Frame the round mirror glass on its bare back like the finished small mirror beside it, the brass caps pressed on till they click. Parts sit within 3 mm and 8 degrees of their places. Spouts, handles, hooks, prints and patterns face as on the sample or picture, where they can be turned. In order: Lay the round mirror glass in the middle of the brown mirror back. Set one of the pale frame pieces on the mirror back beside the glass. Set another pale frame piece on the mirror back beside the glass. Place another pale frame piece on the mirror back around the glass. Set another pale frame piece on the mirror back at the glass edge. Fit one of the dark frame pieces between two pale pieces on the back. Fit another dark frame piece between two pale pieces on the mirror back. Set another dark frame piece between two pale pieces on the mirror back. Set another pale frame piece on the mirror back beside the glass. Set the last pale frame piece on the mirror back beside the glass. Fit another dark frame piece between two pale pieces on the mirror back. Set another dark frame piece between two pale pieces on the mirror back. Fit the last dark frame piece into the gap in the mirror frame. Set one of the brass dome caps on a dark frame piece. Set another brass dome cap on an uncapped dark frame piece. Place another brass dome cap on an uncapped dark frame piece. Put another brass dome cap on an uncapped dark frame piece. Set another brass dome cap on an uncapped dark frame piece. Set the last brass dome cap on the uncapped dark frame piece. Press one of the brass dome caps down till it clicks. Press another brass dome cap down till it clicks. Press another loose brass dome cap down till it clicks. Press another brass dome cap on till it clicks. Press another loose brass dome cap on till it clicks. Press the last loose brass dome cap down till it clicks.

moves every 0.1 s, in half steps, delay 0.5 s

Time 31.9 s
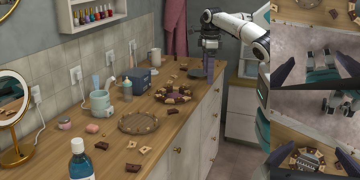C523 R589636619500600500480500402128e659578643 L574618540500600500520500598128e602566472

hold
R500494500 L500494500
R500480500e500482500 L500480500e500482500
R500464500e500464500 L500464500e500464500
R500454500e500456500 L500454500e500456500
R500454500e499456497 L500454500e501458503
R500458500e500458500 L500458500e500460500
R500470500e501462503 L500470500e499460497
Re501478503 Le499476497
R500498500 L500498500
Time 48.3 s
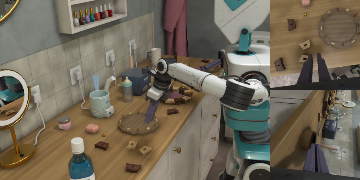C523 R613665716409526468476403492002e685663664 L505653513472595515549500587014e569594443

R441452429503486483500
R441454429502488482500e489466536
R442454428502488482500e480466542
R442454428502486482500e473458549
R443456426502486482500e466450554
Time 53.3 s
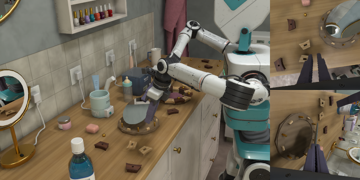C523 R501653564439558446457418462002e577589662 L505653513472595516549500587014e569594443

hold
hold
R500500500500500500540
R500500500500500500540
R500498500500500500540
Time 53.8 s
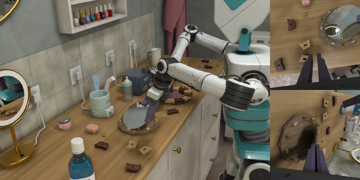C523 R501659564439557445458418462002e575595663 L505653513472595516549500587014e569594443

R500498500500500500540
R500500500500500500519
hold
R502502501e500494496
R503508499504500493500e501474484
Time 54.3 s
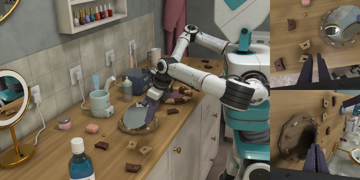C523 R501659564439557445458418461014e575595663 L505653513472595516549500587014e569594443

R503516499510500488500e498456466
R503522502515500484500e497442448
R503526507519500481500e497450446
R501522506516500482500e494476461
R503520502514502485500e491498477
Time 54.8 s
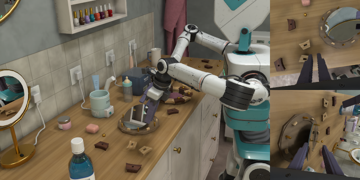C523 R501659564440558445457418461044e575594663 L505653513472595515549500587014e569594443

R505520503514500485500e486508481
R505524503516500482500
R503526502519500477500
R503530502522500473500
R503528502522500476500
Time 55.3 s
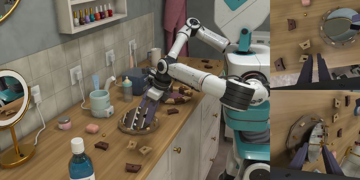C523 R501665565450574455445432451044e574583652 L505653513472595515549500587014e569594443

R503524502519500481500
R505516503513500487500
R505508503507500493500
R506504506
R506502506
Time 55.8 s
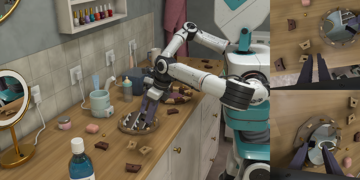C523 R503672566466589469434454440044e569588644 L505653513472595515549500587014e569594443

R506496506
R506490506
R506472506
R507456507
R507452507
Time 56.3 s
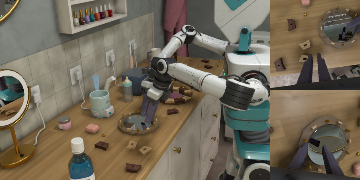C523 R504675566475594477430466437044e566590638 L505653513472595515549500587014e569594443

R506460506
R502476501
hold
hold
R500500500
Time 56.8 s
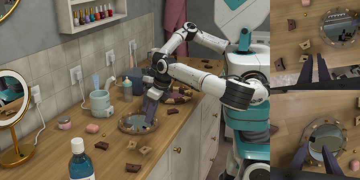C523 R506668568474594477430466437044e568587640 L505653513472595516549500587014e569594443

R502500504498502499503
R508498521497506498500
R515494543498510496500
R524490570497516493500e532482554
R532488591494522491500e545482571
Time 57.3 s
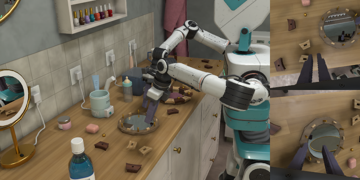C523 R506664569474594477430466437044e570585641 L505653513472595516549500587014e569594443

R536488601494524491500e551490580
R537490602495522490500e554496579
R536494601495522490500e556502573
R534496600495526490500e557504567
R536498601494528487500e559508564
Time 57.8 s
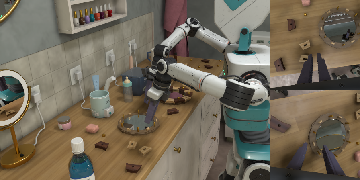C523 R510663580475594477423467445047e574583649 L505653513472595516549500587014e569594443

R537500602494530487500e561512560
R537504602494530487500e562518556
R536504601495528490500e563520550
R536506603496528488500e563532550
R537506602496528488500e560542547
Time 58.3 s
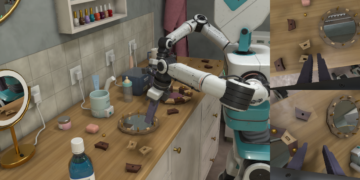C523 R520660608478595476410471467047e589582670 L505652513472595516549500587014e569594443

R536508601494530487500e557542541
R536510601494532487500e554544534
R536514601496530488500e553544529
R536516601496526491500e550536522
R534516600496522491500e546532517
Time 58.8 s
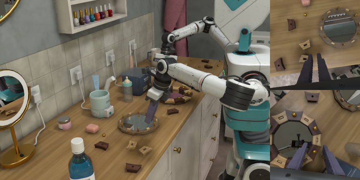C523 R530661636482595476402480495047e607588686 L505653513472595516549500587014e569594443

R534518600498522492500e538538515
R535522598499522490500
R532522591498522489500
R525516573498518492500
R517512548500514496500
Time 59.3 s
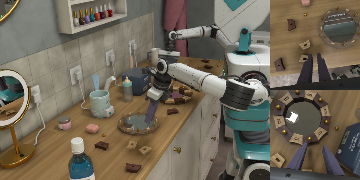C523 R540665664485596475403491522047e622600696 L505652513472595516549500587014e569594443

R508506524
R503502507501502498500
hold
R498500499
R498502499
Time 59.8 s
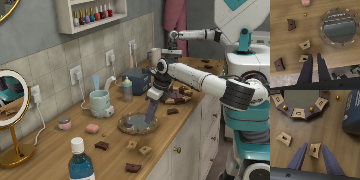C523 R548670687488596474408499540047e631608698 L505653513472595516549500587014e569594443

R498514499
R497526498
R497536501
R498540499
R498534499
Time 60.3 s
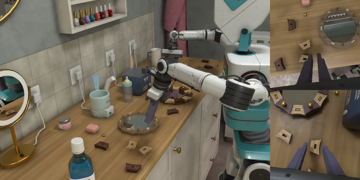C523 R549670689488596475409500542047e631608698 L505653513472595516549500587014e569594443

R500524500
R500512500
hold
hold
hold
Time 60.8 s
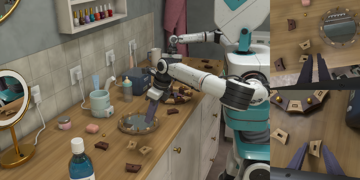C523 R548679689489596475409500542047e631610699 L505653513472595516549500587014e569594443

hold
hold
hold
R501500498
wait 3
R500500500500500500492
hold
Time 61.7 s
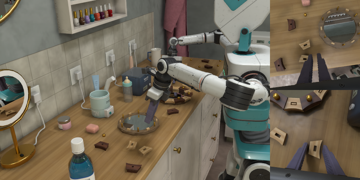C523 R548681689488596475409500542047e631610699 L505653513472595516549500587014e569594443

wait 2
R500500500500500500492
hold
R500500500500500500492
hold
R500500500500500500492
hold
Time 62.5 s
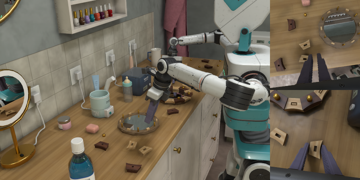C523 R548681688488596475409500542033e631610699 L505653513472595516549500587014e569594443

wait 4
R500488500
R498466496
R488446481500502500500
R472436454500506500500
R458444431501512498500
R449460416500514500500
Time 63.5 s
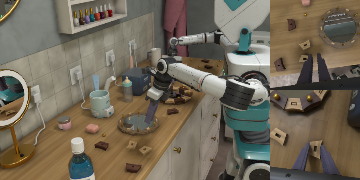C523 R548681688489596475409500542033e631610699 L505653513472595516549500587014e569594443

R445476408500516500500e449466484
R445488404500516500500e445462479
R444494405499516502500
R444496405499516502500
R444494405499516502500
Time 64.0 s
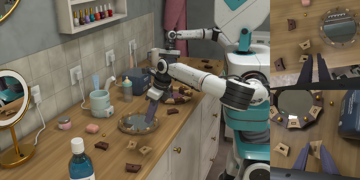C523 R540666675487596477413500549033e624604697 L505653513472595515549500587014e569594443

R444494405499514502500
R444494405497516501500e431472452
R442494404499516502500e431470444
R444492405499516502500e431476440
R444494405499516502500e433482434
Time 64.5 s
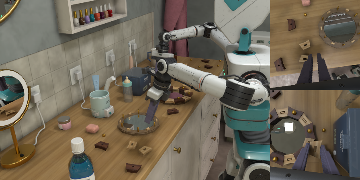C523 R526664651484597479420500561033e610597691 L505653513472595515549500587014e569594443

R444494405499516502500
R444494405499514502500
R444494405500514500500
R444494405502516501500
R444496405501516503500
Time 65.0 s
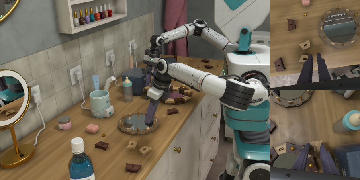C523 R511662625481596481430500572033e590590677 L505652513472595515549500587014e569594443

R443500407499516502500
R445514411499516502500
R449532416500516504500
R460544437500510504500
R478546467
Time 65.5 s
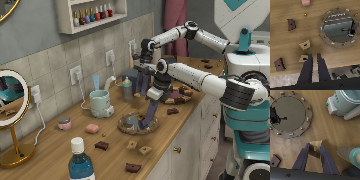C523 R496661598479597485442500581033e573588654 L505653513472595515549500587014e569594443

R491534492
R497516501
hold
hold
R499510502500502500500
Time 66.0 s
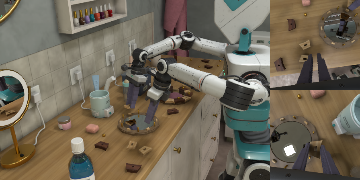C523 R483669576476596487452500588033e562598627 L505653513472595515549500587014e569594443

R499518502500504500500
R499520502
R500518500e498502496
R500518500
R500516500
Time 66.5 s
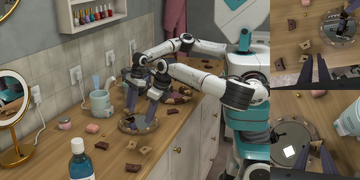C523 R483672577475596487452500588033e562599627 L505653513472595516549500587014e569594443

R500510500
R500504500
hold
hold
R500504500501500498514
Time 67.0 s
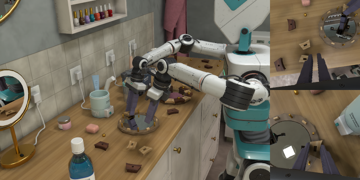C523 R483676577475596487453500588033e561600626 L505652513472595516549500587014e569594443

hold
hold
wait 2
L500500500
R500488500
R500468500
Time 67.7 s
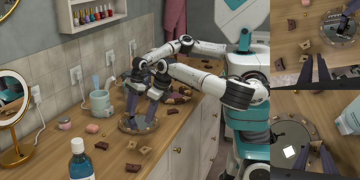C523 R483677577476596487454500589043e561601626 L505653513472595516549500587014e569594443

R510450511498504499500
R530444528499514494500
R548446547498522489500
R561448557497528486500
R567454566498530485500
R572460569498530485500
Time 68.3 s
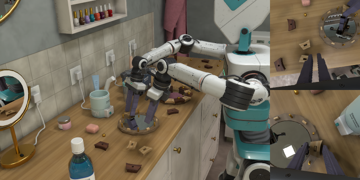C523 R483674577476596488453500589047e561600626 L505653513472595516549500587014e569594443

R573468572498528485500e545458564
R571476571497530486500
R570482573499530487500
R571488575498530489500
R572492577498528489500
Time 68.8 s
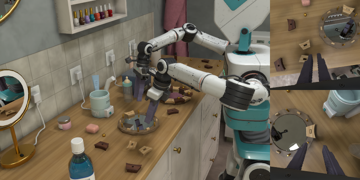C523 R495660589482598490473505596047e568587640 L505653513472595516549500587014e569594443

R574494578498528489500
R574494578498528489500e565490558
R572494577499528490500
R572496577499528490500e566512561
R571500578498530489500e564530564
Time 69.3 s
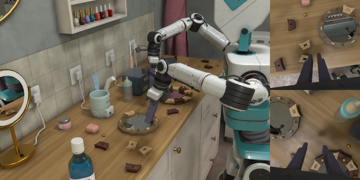C523 R517653611490599491504510599047e585577663 L505653513472595516549500587014e569594443

R571506575498530489500e563542561
R571514575499530487500e562548556
R569520574500528488500e561554550
R567528573502524489500e563560547
R567536573502522489500e564556538
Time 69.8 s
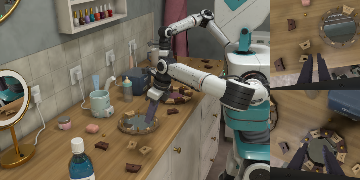C523 R535652630496599491529510595047e601577676 L505653513472595516549500587014e569594443

R567542571502524489500e565558532
R563544568504524490500e559566526
R560548566504522490500e555562518
R550544555503520492500e546548510
R538534538502514494500e533530504
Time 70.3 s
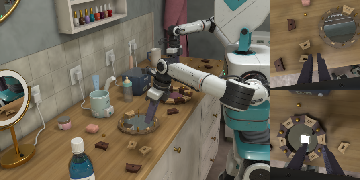C523 R553656651502599489554508584047e619591692 L505653513472595516549500587014e569594443

R522520521502508497500e516516501
R508508510
R501502503501500498500
hold
hold
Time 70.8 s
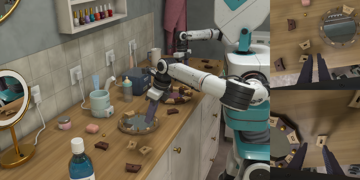C523 R571669670508599489572502570047e638609699 L505653513472595516549500587014e569594443

R498512499
R498526499
R499538497
R498540499
R498534499
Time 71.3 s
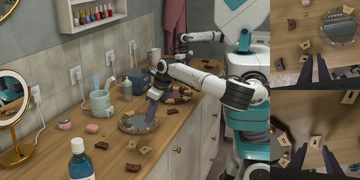C523 R573671671510599490573500568047e638610699 L505653513472595516549500587014e569594443

R500524500
R500512500
hold
R500500500
hold
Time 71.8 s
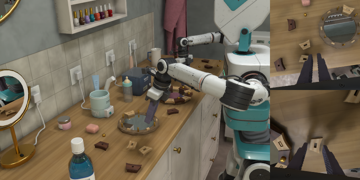C523 R572679671510599490573500568047e638611699 L505653513472595516549500587014e569594443

R500500500500500500492
hold
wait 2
R500500500500500500492
R500500500500500500492
R500500500500500500492
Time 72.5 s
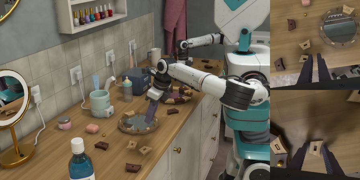C523 R572681671510599490573500568047e638612699 L505653513472595516549500587014e569594443

hold
hold
R500500500500500500492
hold
hold
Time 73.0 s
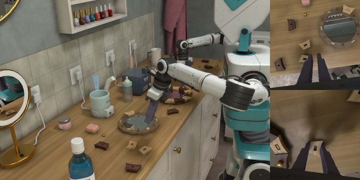C523 R572681671510599490573500568033e638612699 L505653513472595516549500587014e569594443

R500496500
R498476499
R493454496
R479432484504498505500
R462420471507496511500
R446416461508496517500
R441418455510494518500
R438424449509494520500
R435432442509494520500
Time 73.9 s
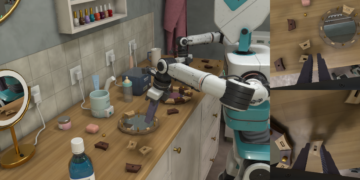C523 R571674670509599490573500568032e637610699 L505653513472595516549500587014e569594443

R434446432506494513500
R436462422502492504500
R442486411496490491500
R448504406492490479500
R452518403490490475500
